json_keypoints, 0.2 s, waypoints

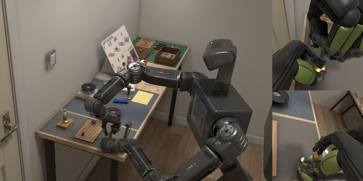R 469 -170 83, 0 0 -100, -89 -46 0, 24, tips 15 27 124, 24 67 126, 6 67 125, -10 40 66, -22 39 60. L 467 -166 13, -16 -69 -70, -97 25 -3, 13, tips 17 -27 124, 15 -67 125, 6 -45 63, -10 -43 56, -22 -42 51. Base. Camera 622 1174 1094, -17 -85 -49, -99 15 8
{"right": {"points": [469.5, -170.9, 203.0, 488.7, -160.2, 82.9, 449.2, -180.7, 83.0], "thumb": [15.3, 27.2, 124.4], "index": [24.2, 66.7, 125.8], "middle": [6.3, 66.5, 124.9], "ring": [-9.9, 40.3, 66.2], "little": [-21.6, 38.6, 59.9]}, "left": {"points": [486.2, -82.4, 97.1, 451.2, -161.5, 12.3, 483.6, -169.8, 13.3], "thumb": [17.2, -27.4, 124.1], "index": [14.8, -66.6, 124.8], "middle": [6.2, -45.1, 62.8], "ring": [-9.9, -42.9, 55.7], "little": [-21.7, -41.7, 51.2]}, "base": [0.0, 0.0, 0.000]}

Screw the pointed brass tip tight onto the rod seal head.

{"right": {"points": [469.5, -170.6, 201.0, 486.5, -160.8, 80.9, 451.4, -180.1, 81.0], "thumb": [15.3, 30.2, 124.3], "index": [24.2, 61.7, 124.8], "middle": [6.3, 63.5, 124.9], "ring": [-9.9, 40.4, 66.2], "little": [-21.5, 38.6, 59.9]}, "left": {"points": [485.8, -82.2, 95.1, 457.2, -162.9, 10.4, 476.6, -167.8, 10.9], "thumb": [15.7, -37.7, 121.7], "index": [16.6, -56.3, 122.3], "middle": [6.2, -44.4, 62.5], "ring": [-10.0, -43.1, 55.3], "little": [-20.9, -40.4, 52.5]}, "base": [0.3, -0.3, 0.000]}
